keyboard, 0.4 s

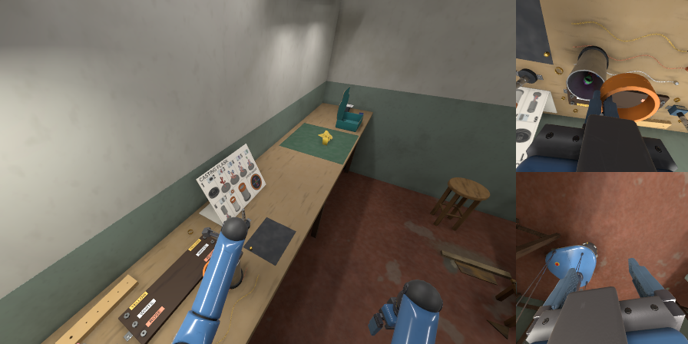R 408 790 244, 0 100 0, 100 0 -2, 94. L -117 722 431, -22 97 14, -54 0 -84, 8. Base. Camera 911, 0 60 80, 100 0 0

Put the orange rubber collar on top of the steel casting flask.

L> d22 r1 w67 x8
